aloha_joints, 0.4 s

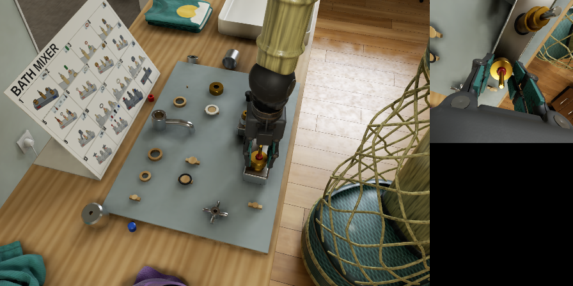R joints 126 -15 14 117 -19 -8 150, 587 -23 90, 1 0 -100, -93 37 -1, 39. Torso joints 816. Camera 845 462 797, -18 -60 -78, -96 29 0
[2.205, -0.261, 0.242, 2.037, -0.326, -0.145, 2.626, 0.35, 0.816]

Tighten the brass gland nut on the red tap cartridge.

[2.209, -0.265, 0.239, 2.038, -0.282, -0.146, 2.665, 0.26, 0.816]
